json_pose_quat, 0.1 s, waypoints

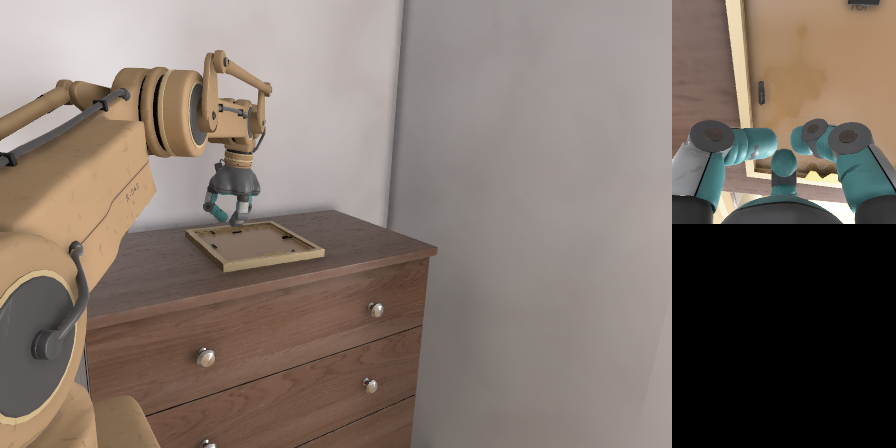R 478 641 76, -10 7 -99, 85 -51 -12, 14, tips 0 -18 110, 15 9 112, -15 9 112. Camera 72 -307 340, 57 78 -25, 81 -58 5
{"arm": {"position": [0.478, 0.641, 0.076], "rotation": [0.055, -0.868, -0.493, 0.029], "gripper": 0.014, "thumb": [0.000, -0.018, 0.110], "index": [0.015, 0.009, 0.112], "middle": [-0.015, 0.009, 0.112]}}

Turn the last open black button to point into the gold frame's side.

{"arm": {"position": [0.468, 0.641, 0.072], "rotation": [0.052, -0.902, -0.426, 0.046], "gripper": 0.009, "thumb": [0.000, -0.016, 0.107], "index": [0.011, 0.006, 0.108], "middle": [-0.011, 0.006, 0.108]}}
